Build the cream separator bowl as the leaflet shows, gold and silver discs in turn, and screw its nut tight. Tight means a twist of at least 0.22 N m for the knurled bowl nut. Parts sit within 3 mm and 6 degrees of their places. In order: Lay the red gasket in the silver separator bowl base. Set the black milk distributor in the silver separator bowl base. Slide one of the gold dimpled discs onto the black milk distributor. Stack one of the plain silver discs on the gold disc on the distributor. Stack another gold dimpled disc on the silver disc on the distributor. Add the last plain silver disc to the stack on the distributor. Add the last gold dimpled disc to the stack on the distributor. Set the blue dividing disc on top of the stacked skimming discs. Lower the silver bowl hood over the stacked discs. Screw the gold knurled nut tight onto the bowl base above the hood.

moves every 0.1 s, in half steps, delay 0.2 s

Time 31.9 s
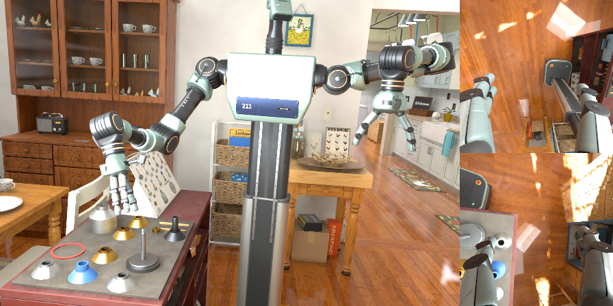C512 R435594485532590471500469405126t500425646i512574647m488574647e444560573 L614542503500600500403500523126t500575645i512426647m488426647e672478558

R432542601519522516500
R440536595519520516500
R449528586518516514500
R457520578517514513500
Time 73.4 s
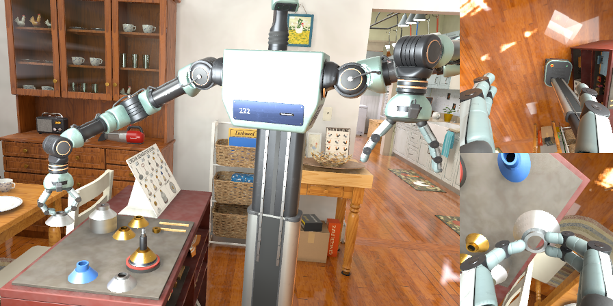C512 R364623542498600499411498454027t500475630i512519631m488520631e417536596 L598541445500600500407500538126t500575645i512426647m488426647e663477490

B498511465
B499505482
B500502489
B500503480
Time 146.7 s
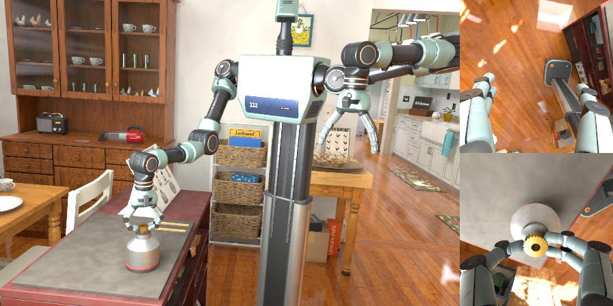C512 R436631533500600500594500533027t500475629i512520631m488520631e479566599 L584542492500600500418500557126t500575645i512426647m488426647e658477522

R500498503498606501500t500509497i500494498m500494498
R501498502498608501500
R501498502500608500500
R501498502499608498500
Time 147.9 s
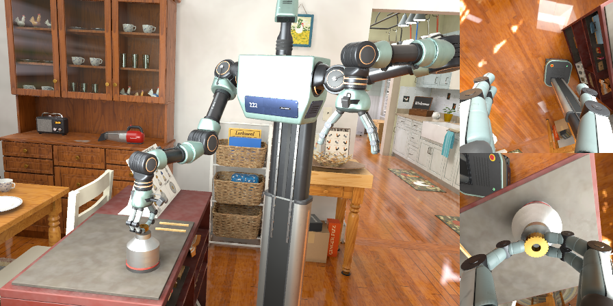C512 R436632533500600500452500412025t500477629i512519631m488519630e479566599 L584542492500600500418500558126t500575645i512426647m488426647e658477522

R501498502500608500500
R501498502500608500500
R501498502500610500500
R501498502500608500500
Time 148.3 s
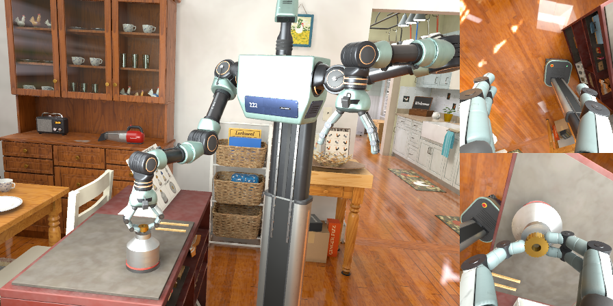C512 R436632533501600500403501474025t500477629i512519631m488519631e479566599 L584542492500600500418500558126t500575645i512426647m488426647e658477522

R501498502501606502500
R501498502501608502500
R501498502500606500500
R500498503498610501500
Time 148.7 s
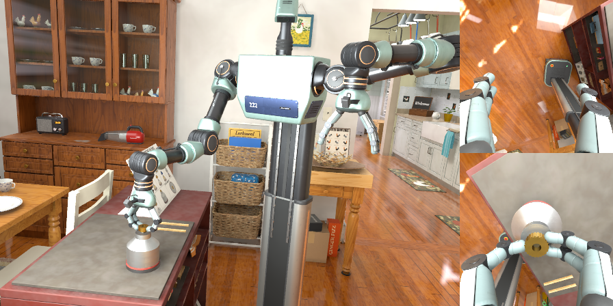C512 R436632533500600500410500544025t500477629i512519631m488519631e479566599 L584542492500600500418500557126t500575645i512426647m488426647e658477522

R500498503500608500500
R500498503500610500500
R500498503500608500500
R500498503500600500500
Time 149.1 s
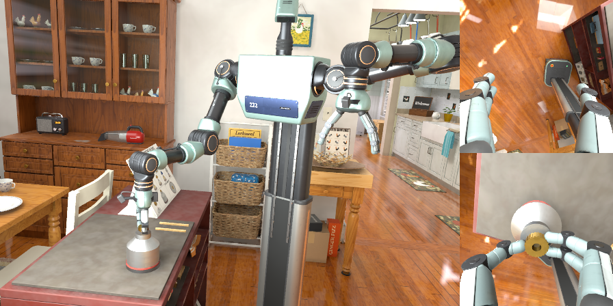C512 R436632533500600500470500595025t500478629i512519631m488519631e479566599 L584542492500600500418500557126t500575645i512426647m488426647e658477522

R500498503500562500500
hold
R501498502498504501500i500493497m500493497
hold
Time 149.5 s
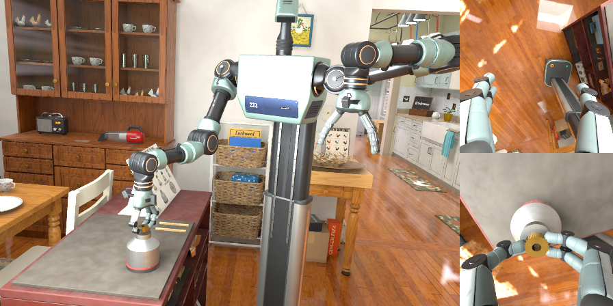C512 R436632532500600500535500594025t500477629i512519631m488519631e479566599 L584542492500600500418500557126t500575645i512426647m488426647e658477522

R500498503500500500500
hold
hold
R500498503500498500500t500506498i500495498m500495498
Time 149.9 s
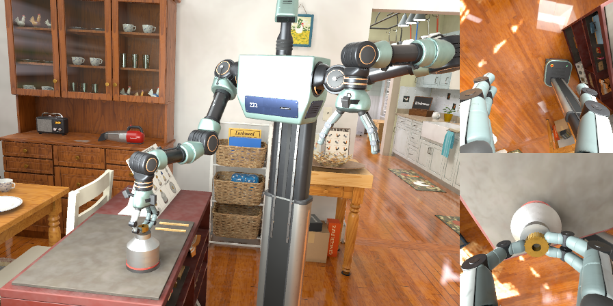C512 R436632532500600500537500593025t500477629i512519631m488519631e479566599 L584542492500600500418500558126t500575645i512426647m488426647e658477522

R500498503500488500500t500502499i500498499m500498499
R500498503500452500500t500499500i500501500m500501500
R500498503500416500500t500498500i500502500m500502500
R500498503499400498500t500497500i500503500m500503500
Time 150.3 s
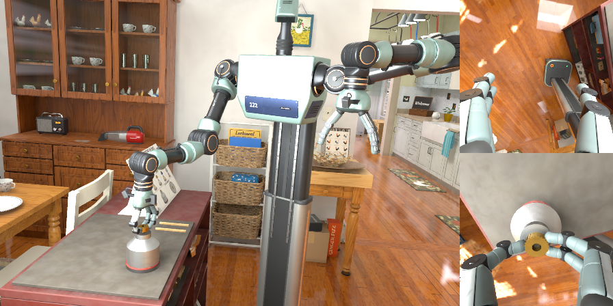C512 R436632532500600500529500596026t500477630i512520631m488520631e479566599 L584542492500600500418500557126t500575645i512426647m488426647e658477522

R500500503499398498500t500497500i500503500m500503500
R500500503498396501500
R501498504498394501500t500499500i500502500m500502500
R501498504500394500500t500501500
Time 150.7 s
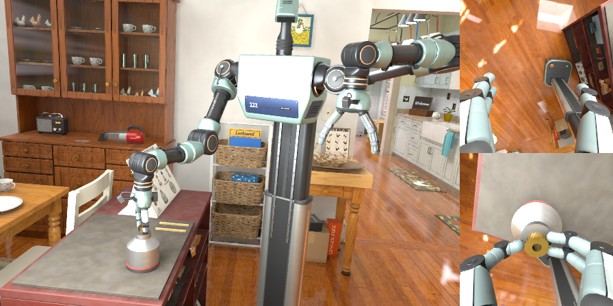C512 R436632532500600500457500590032t500474630i512523631m488523631e479566599 L584542492500600500418500557126t500575645i512426647m488426647e658477522

R500498503500396500500
R500498503500398500500
R500498503500396500500
R500498503500396500500
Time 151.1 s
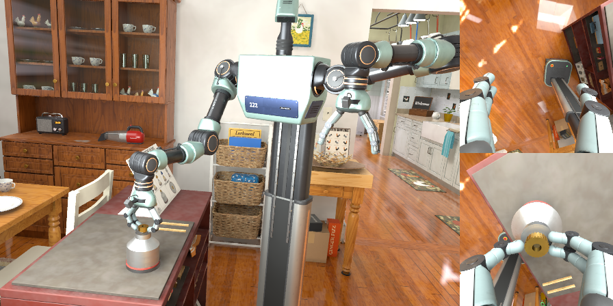C512 R436632533500600500410500543034t500474629i512525631m488524631e479566599 L584542492500600500418500557126t500575645i512426647m488426647e658477522

R500498503500396500500
R500498503500398500500
R500498503499398498500
R500498503499396498500
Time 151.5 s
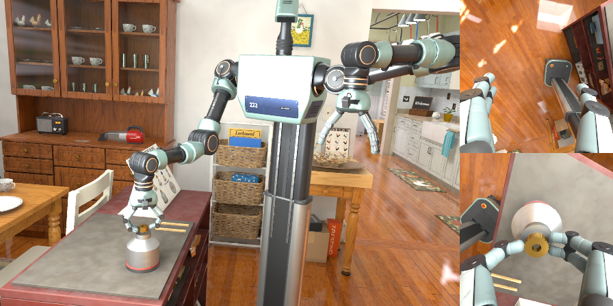C512 R436632533500600500410500457033t500474630i512525631m488524631e479566599 L584542492500600500418500558126t500575645i512426647m488426647e658477522

R500498503500396500500
R500498503500398500500
R500498503500398500500
R500498503498396501500
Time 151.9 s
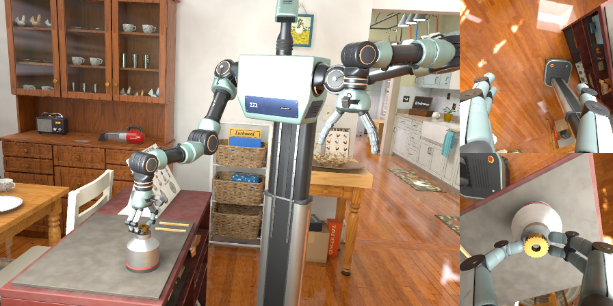C512 R436632532500600500466500406033t500474630i512525631m488524631e479566599 L584542492500600500418500558126t500575645i512426647m488426647e658477522

R500498503500398500500
R501500504500398500500
R500498503500396500500
R500498503500398500500
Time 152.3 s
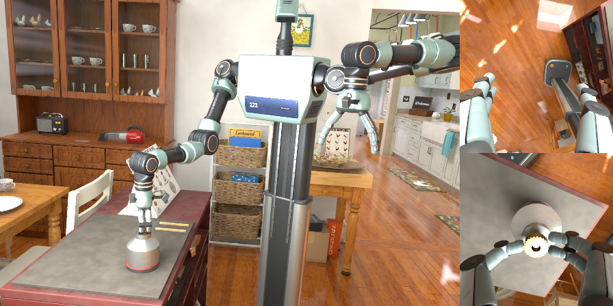C512 R436632532500600500541500409033t500474630i512525631m488524631e479566599 L584542492500600500418500558126t500575645i512426647m488426647e658477522

R500498503500396500500
R500498503500396500500
R500498503500396500500
R500498503500394500500
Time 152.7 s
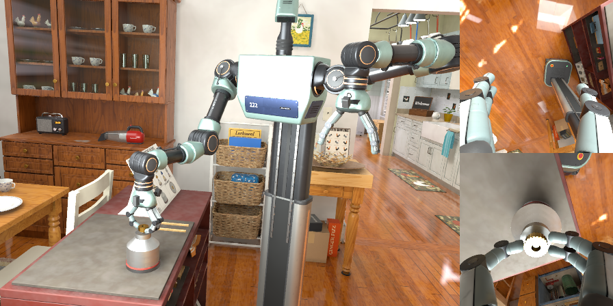C512 R436632533500600500589500455033t500474630i512525631m488524631e479566599 L584542492500600500418500557126t500575645i512426647m488426647e658477522

R500500503500396500500
R500498503500396500500
R500498503500404500500
R502498503500438500500
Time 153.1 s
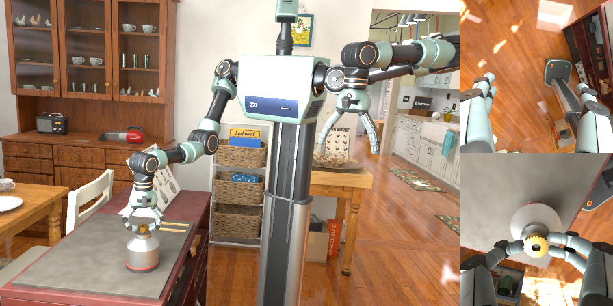C512 R436632532500600500592500540033t500474630i512525631m488524631e479566599 L584542492500600500418500557126t500575645i512426647m488426647e658477522

hold
R500498503499496498500
hold
hold
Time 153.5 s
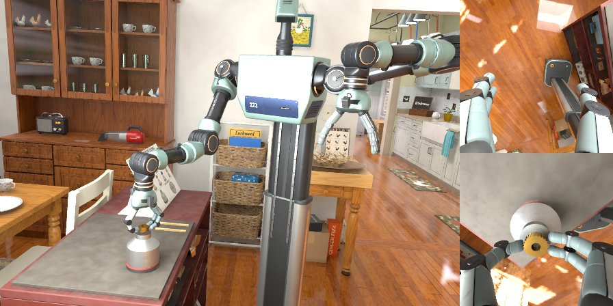C512 R436632532500600500571500570033t500474630i512525631m488524631e479566599 L584542492500600500418500557126t500575645i512426647m488426647e658477522

R500498503500506500500t500505500i500495500m500495500
R500498503500512500500
R501498504500524500500t500500499i500494500m500495500
R501500504500542500500t500499499i500499499m500499499
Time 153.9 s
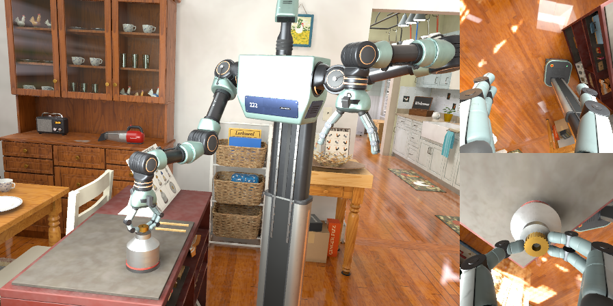C512 R436632532500600500573500568029t500476630i512523631m488522631e479566599 L584542492500600500418500558126t500575645i512426647m488426647e658477522

R501500504500572500500t500503498i500497498m500498498
R500498503500594500500t500507498i500496498m500496498
R500498503500606500500t500509497i500495498m500494498
R500498503500610500500t500506497i500497498m500496498
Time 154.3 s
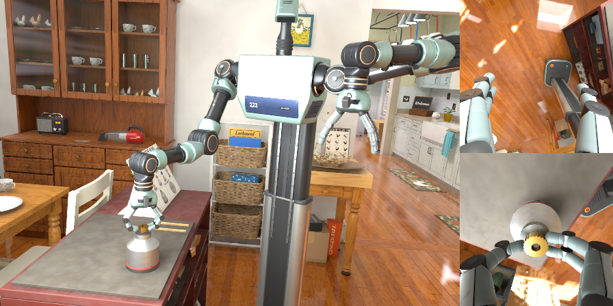C512 R436632532500600500590500543028t500475629i512521631m488520630e479566599 L584542492500600500418500557126t500575645i512426647m488426647e658477522

R501498504500610500500t500506498i500496499m500495499
R501498504500608500500t500507497i500495498m500494498
R501498504500608500500
R502498503500606500500t500508496
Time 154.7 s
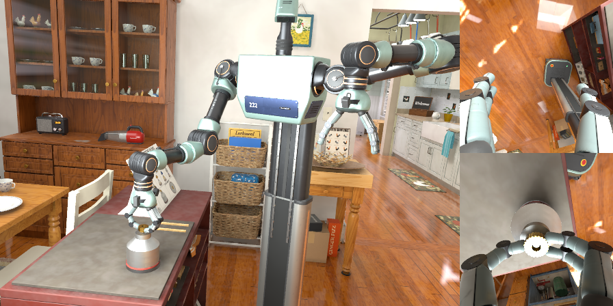C512 R436632532500600500589500455026t500477629i512520630m488520630e479566599 L584542492500600500418500558126t500575645i512426647m488426647e658477522

R502498503500608500500i500494498m500493498
R502498503500608500500t500508497
R502498503500608500500
R501498502500608500500
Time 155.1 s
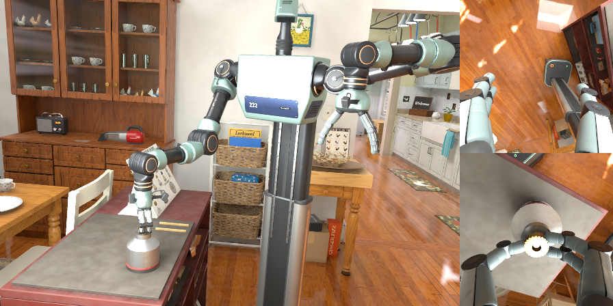C512 R436632533500600500529500404025t500477629i512520630m488519630e479566599 L584542492500600500418500558126t500575645i512426647m488426647e658477522

R501498502500606500500
R501498502500610500500
R501498502500608500500
R501498502500606500500
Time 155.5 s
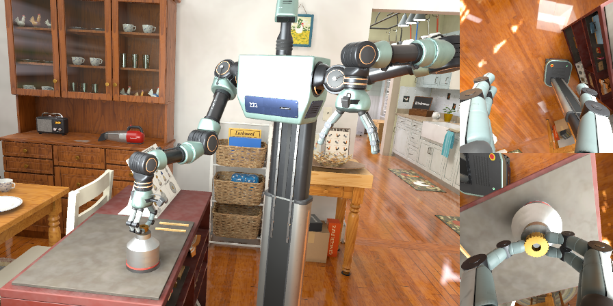C512 R436632533500600500451500413025t500477629i512520631m488519630e479566599 L584542492500600500418500558126t500575645i512426647m488426647e658477522

R501498502500606500500
R501498502500608500500
R501498502500610500500
R501498502500610500500
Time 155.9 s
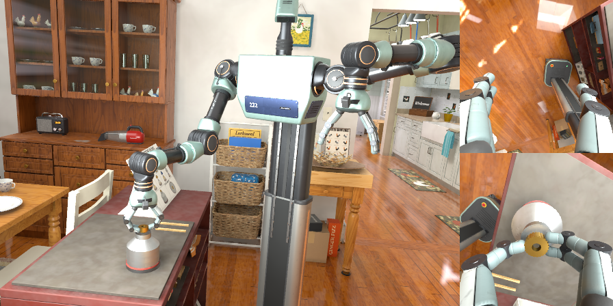C512 R436632533500600500403500474025t500477629i512520631m488519630e479566599 L584542492500600500418500558126t500575645i512426647m488426647e658477522

R501498502500606500500
R500498500500608500500
R498498501500606500500
R500498503500608500500
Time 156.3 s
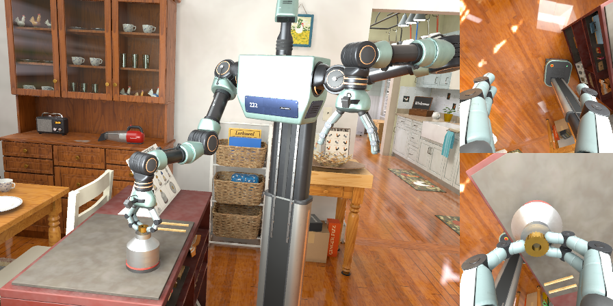C512 R436632533500600500415500553025t500478629i512520631m488519630e479566599 L584542492500600500418500557126t500575645i512426647m488426647e658477522

R500498503500608500500
R500498503500608500500m500493496
R500498503500606500500
R500498503500600500500
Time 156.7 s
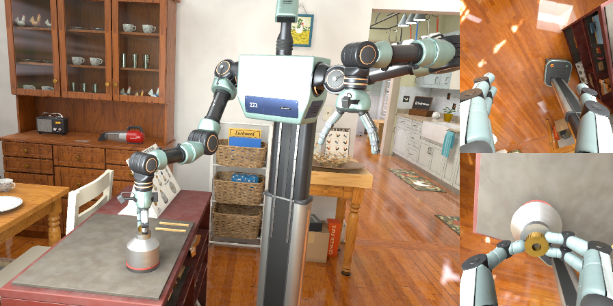C512 R436632533500600500480500598025t500478629i512520631m488519631e479566599 L584542492500600500418500557126t500575645i512426647m488426647e658477522

R500498503500562500500
R500498503500522500500t500507497i500495499m500494497
Rt500506498i500496499m500495497
R500498503500500500500
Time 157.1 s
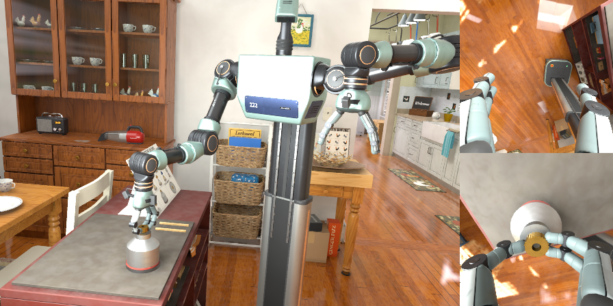C512 R436632532500600500537500593025t500478629i512520631m488519630e479566599 L584542492500600500418500557126t500575645i512426647m488426647e658477522

Rt500504498i500497499m500496498
R500498503500498500500t500501500i500499500m500498500
R500498503500488500500t500499500i500501500m500501500
R500498503500452500500t500498500i500502500m500502500
R500500503500416500500t500497500i500503500m500503500
R500500503500400500500t500497500i500503500m500503500
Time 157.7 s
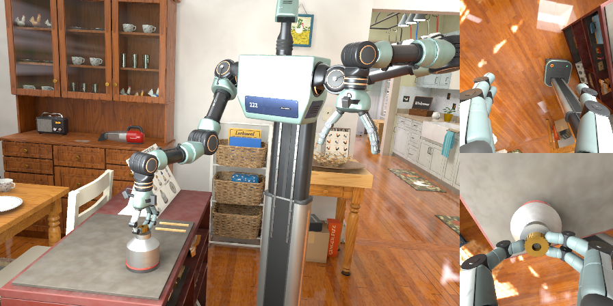C512 R436632532500600500533500594027t500476630i512521631m488520631e479566599 L584542492500600500418500558126t500575645i512426647m488426647e658477522

R500498503500396500500
R501498504500398500500t500500499m500502500
R501498504499396498500t500501500
R501498504499394498500t500501500
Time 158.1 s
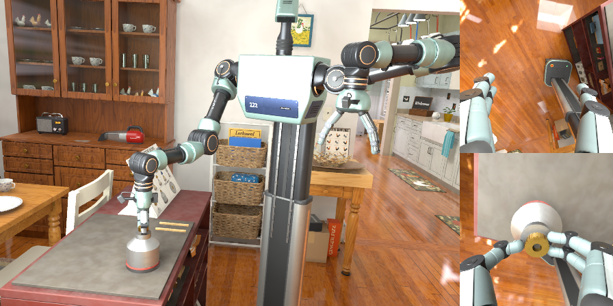C512 R436632532500600500475500597033t500474630i512524631m488523631e479566599 L584542492500600500418500558126t500575645i512426647m488426647e658477522

R500498503498396501500i500500499
R500498503498396501500
R500498503500396500500
R500498503500396500500
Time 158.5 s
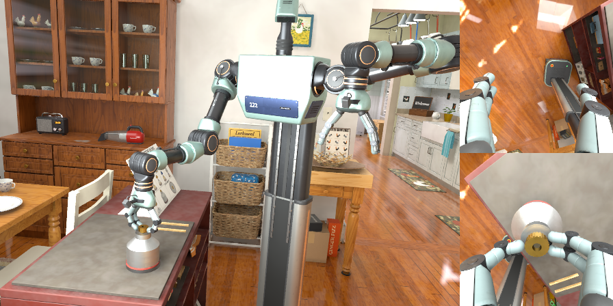C512 R436632533500600500409500542033t500474630i512524631m488524631e479566599 L584542492500600500418500557126t500575645i512426647m488426647e658477522

R500498503500396500500
R500498503500396500500
R500498503500394500500
R500498503500396500500
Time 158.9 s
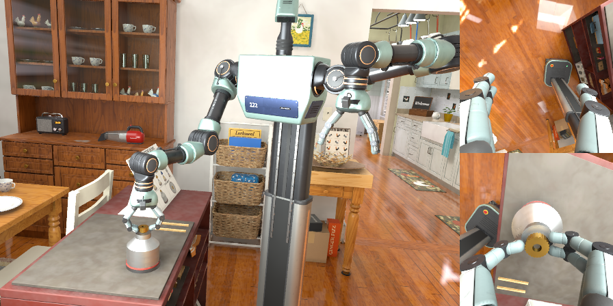C512 R436632533500600500405500468033t500474630i512524630m488524631e479566599 L584542492500600500418500558126t500575645i512426647m488426647e658477522

R500498503500398500500
R500498503500398500500
R500498503499396498500
R500498503499394498500
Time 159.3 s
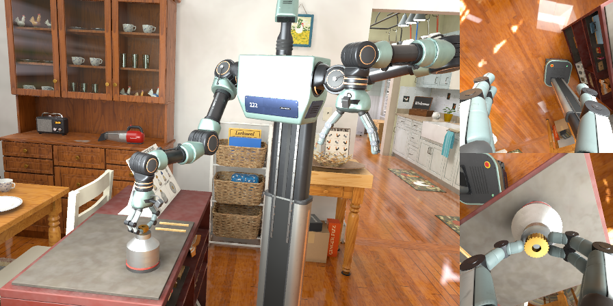C512 R436632533500600500456500410033t500474630i512524630m488524631e479566599 L584542492500600500418500557126t500575645i512426647m488426647e658477522

R498498504500396500500
R500498503500396500500
R500500503500396500500
R500500503500396500500
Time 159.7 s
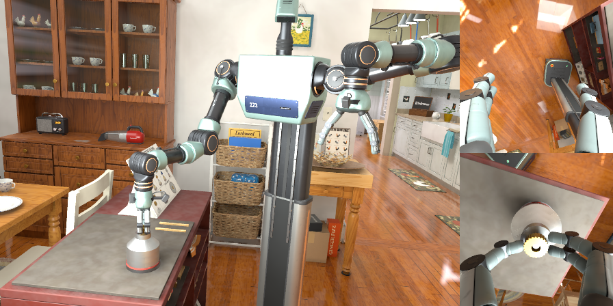C512 R436632533500600500531500405033t500474630i512524630m488524631e479566599 L584542492500600500418500558126t500575645i512426647m488426647e658477522

R500498503498398501500
R500498503498394501500
R501498504500398500500
R500498503500396500500
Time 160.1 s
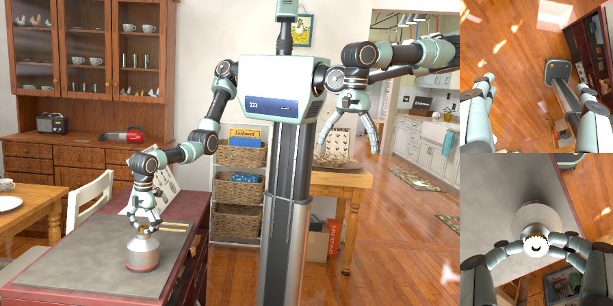C512 R436632532500600500589500455033t500474630i512524630m488524631e479566599 L584542492500600500418500557126t500575645i512426647m488426647e658477522

R501498502500394500500
R500498503500398500500
R500498503500406500500
R500498503500440500500
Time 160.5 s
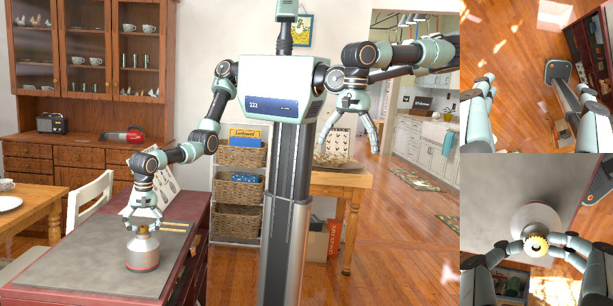C512 R436632532500600500595500531033t500474630i512524630m488524631e479566599 L584542492500600500418500558126t500575645i512426647m488426647e658477522

R501498504500478500500
hold
hold
R500498503500506500500t500504500i500496500m500495500
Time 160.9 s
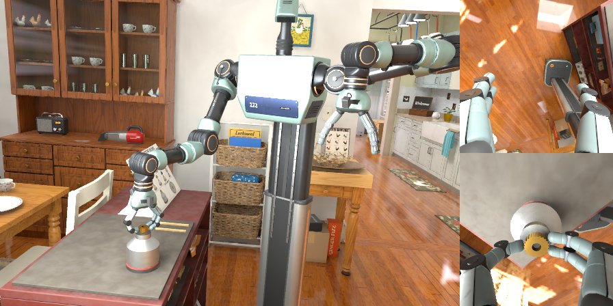C512 R436632532500600500571500570033t500474630i512524630m488524631e479566599 L584542492500600500418500557126t500575645i512426647m488426647e658477522

R500498503500512500500t500505500i500495500
R500498503500524500500t500500499i500495500m500495500
R500500503500542500500t500499499i500495500m500495499
R500500503498572501500t500501499i500499500m500498499
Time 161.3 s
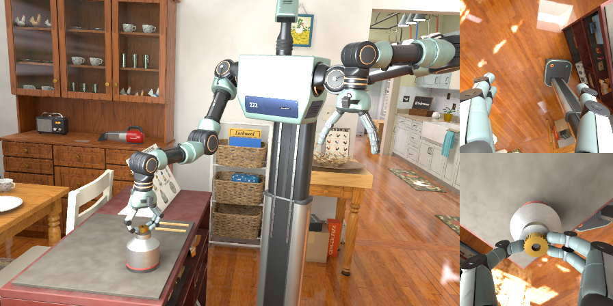C512 R436632532500600500574500567028t500476630i512522630m488521631e479566599 L584542492500600500418500557126t500575645i512426647m488426647e658477522

R500498503498596501500t500506498i500498499m500497498
R500498503500604500500t500509497i500496498m500495498
R500498503499608498500m500495498
R500498503500608500500t500509497i500494498m500493498
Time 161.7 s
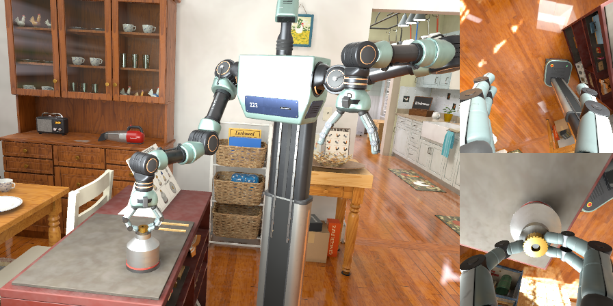C512 R436632533500600500594500533027t500475629i512519631m488519631e479566599 L584542492500600500418500558126t500575645i512426647m488426647e658477522

R501498502500610500500
R501498502500608500500m500493497
R501498502500608500500
R501498502500608500500
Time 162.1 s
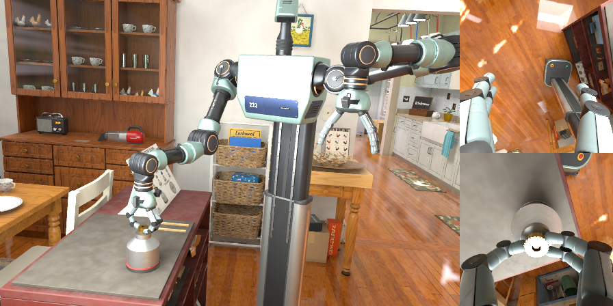C512 R436632533500600500584500446025t500477630i512519630m488519631e479566599 L584542492500600500418500557126t500575645i512426647m488426647e658477522

R501498502500606500500
R501498502500608500500
R501498502500608500500
R501498502498610501500
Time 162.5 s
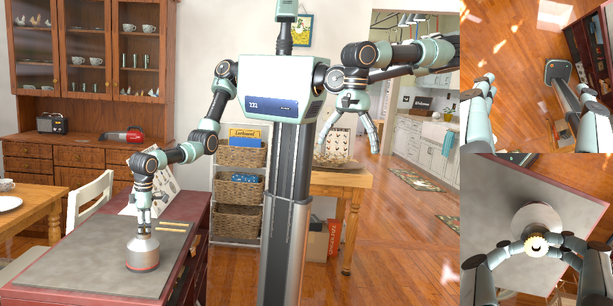C512 R436632533500600500519500402025t500477630i512519630m488519631e479566599 L584542492500600500418500558126t500575645i512426647m488426647e658477522

R501498502498608501500
R501498502500606500500
R501498502500608500500
R501498502500606500500
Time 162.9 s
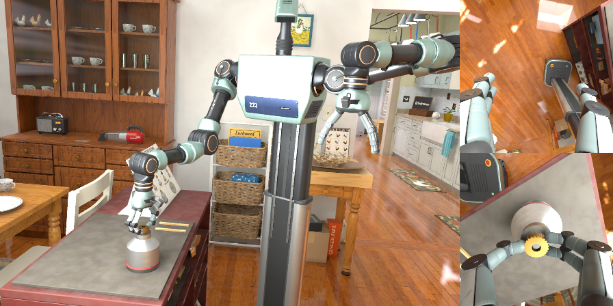C512 R436632533500600500442500418025t500477630i512519630m488519631e479566599 L584542492500600500418500558126t500575645i512426647m488426647e658477522

R501498502500606500500
R500498503500610500500
R500498503500608500500
R501500502500610500500
